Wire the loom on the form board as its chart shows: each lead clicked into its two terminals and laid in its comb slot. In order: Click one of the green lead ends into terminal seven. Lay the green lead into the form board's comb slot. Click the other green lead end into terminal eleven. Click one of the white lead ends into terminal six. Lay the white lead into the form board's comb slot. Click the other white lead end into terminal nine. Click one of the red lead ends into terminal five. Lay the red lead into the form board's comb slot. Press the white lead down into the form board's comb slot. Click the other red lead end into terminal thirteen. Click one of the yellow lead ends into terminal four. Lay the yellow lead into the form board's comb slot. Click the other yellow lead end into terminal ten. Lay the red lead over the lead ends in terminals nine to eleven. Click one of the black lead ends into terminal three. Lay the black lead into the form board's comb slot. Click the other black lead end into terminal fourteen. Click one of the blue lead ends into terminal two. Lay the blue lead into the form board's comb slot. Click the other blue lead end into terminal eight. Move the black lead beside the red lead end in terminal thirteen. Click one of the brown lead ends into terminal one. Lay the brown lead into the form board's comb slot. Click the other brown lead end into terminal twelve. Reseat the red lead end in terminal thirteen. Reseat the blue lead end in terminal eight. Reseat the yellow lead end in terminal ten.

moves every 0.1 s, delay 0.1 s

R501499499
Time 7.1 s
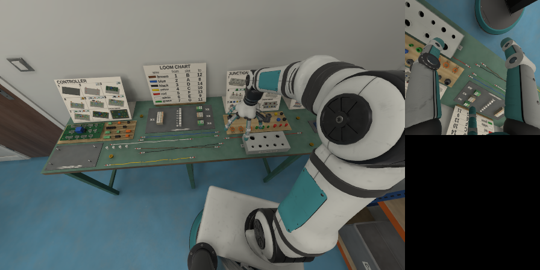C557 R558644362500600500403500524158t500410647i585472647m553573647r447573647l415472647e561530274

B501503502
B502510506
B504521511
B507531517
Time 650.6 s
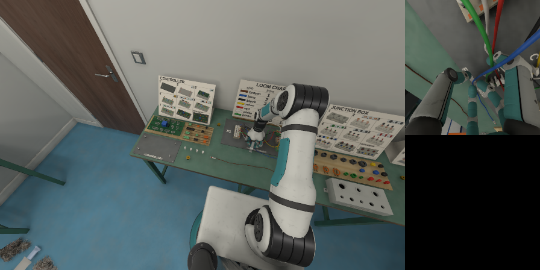C557 R593715372503598483599494487015t500486647i553483646m509512647r490515647l447483647e579572323

Rt500505500m498497500
Rt500505500m498497500
Rm498497500
Rm498497500
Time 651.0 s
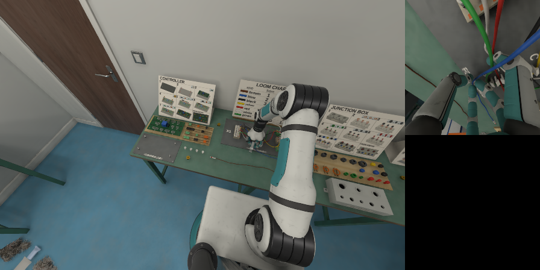C557 R593715372503598483599494487009t500491647i553483646m507509647r490515647l447483647e579572323

Rm498497500
Rm498497500
hold
Rm499499499
hold
R501498499
R501495499
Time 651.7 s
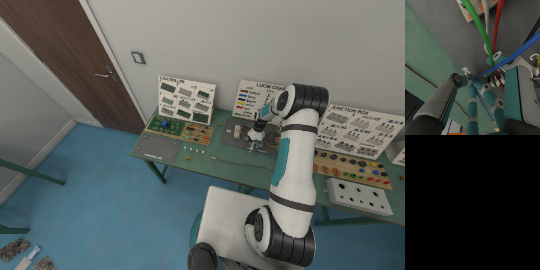C557 R593715372503598483599494487008t500491647i553483646m506507647r490515647l447483647e579572323

R501492499
R503489501
R505487503501498500500
R508485505506490502500
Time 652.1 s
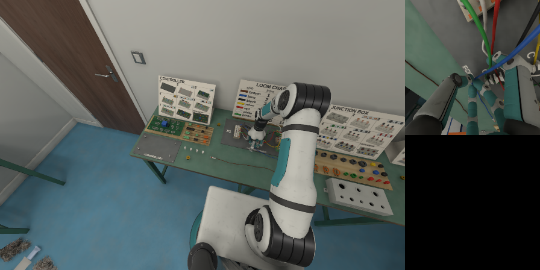C557 R595711373504599483599494489008t500491647i553483646m506507647r490515647l447483647e579569321

R511484507511482504500
R515484510511478504500
R518487513509476503500
R521492517505476502500
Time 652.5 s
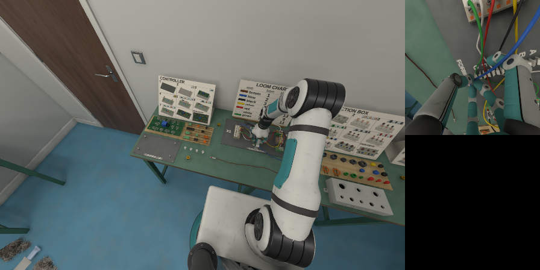C557 R599706377501600497599499514008t500491647i553483646m506507647r490515647l447483647e582563317

R523495521502476501500
R523497524500476501500
R522497524500477500500
R519500526500478500500
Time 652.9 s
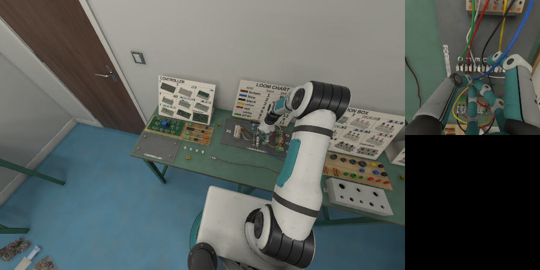C557 R609704388500600499586500552008t500491647i553483646m506507647r490515647l447483647e586569319

R517502527500479500500
R514504529500480500500
R512505529501480500500
R508508524501483500500
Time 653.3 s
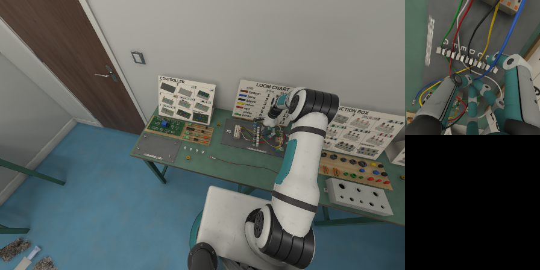C557 R616706401500600499565501576008t500491647i553483646m506507647r490515647l447483647e589581324

R506510518501487500500
R504512514501490499500
R503512512501492499500
R501508507500495500500
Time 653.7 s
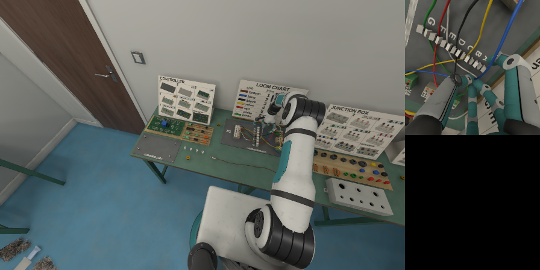C557 R617710407500600499553500585008t500491647i553483646m506507647r490515647l447483647e590591327

hold
hold
hold
hold
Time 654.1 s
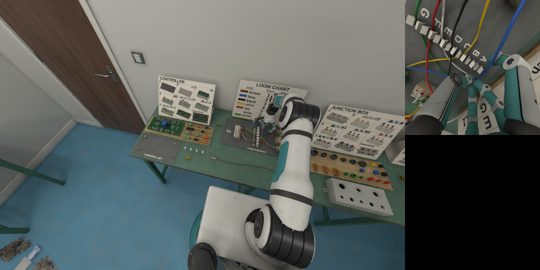C557 R617712409500600499551501586008t500491647i553483646m506507647r490515647l447483647e590593328

R501499499
hold
hold
hold
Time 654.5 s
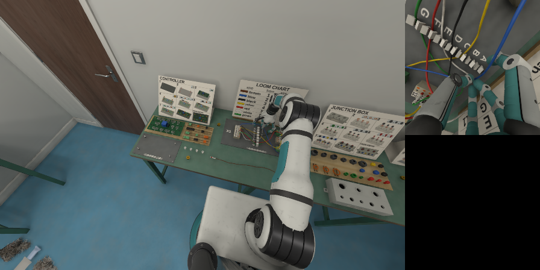C557 R618712409500600499551501586008t500491647i553483646m506507647r490515647l447483647e590593328

hold
hold
R501504498
R502508498
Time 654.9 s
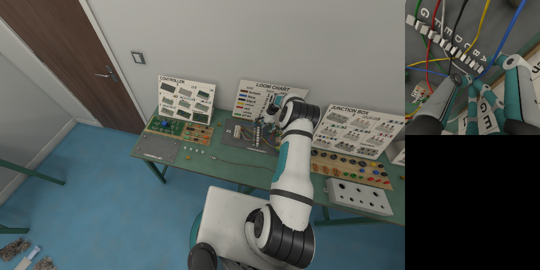C557 R618712409500600499551501586008t500491647i553483646m506507647r490515647l447483647e590594328

R501509498
R500507499
R500506499
R500505499
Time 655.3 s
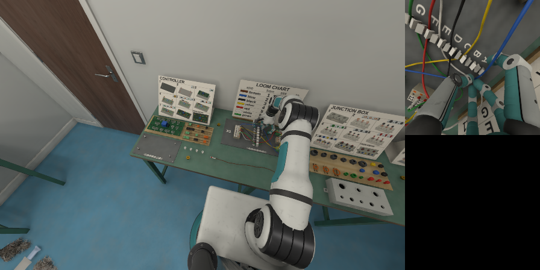C557 R618716408500600499551501586008t500491647i553483646m506507647r490515647l447483647e590596328

R500505499
R500505499
R500505499
R500505499
